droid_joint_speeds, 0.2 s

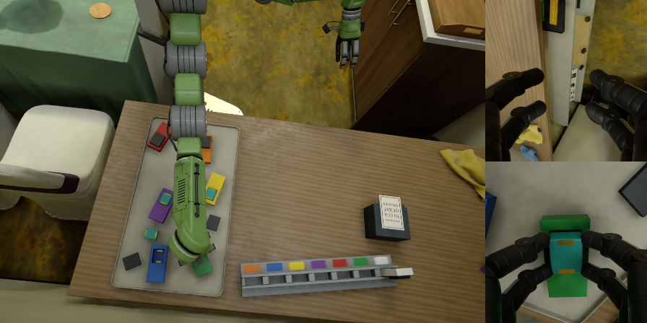R joints 61 38 20 38 40 -118 -73, 359 -703 45, 1 0 -100, 62 78 0, 27, tips 18 -22 146, 18 22 146, -18 22 146, -18 -21 146. L joints -1 -26 86 60 59 -120 -20, 547 113 190, 37 -31 -88, -31 85 -43, 42, tips 19 29 147, 18 -29 147, -18 -28 147, -18 29 147. Torso joints 725. Base. Camera 440 -746 981, -7 38 -92, 90 42 10

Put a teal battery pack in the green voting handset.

[0.00, 0.05, -0.11, -0.04, -0.09, 0.16, -0.09, 0.90, 0.000, 0.000, 0.000, 0.000, 0.000, 0.000, 0.000, 0.000, 0.000, 0.000, 0.000, 0.000, 0.00, 0.00, 0.00, 0.00, 0.00, 0.00, 0.00, 0.66, 0.000, 0.000, 0.000, 0.000, 0.000, 0.000, 0.000, 0.000, 0.000, 0.000, 0.000, 0.000, 0.000, 0.000, 0.000, 0.00]
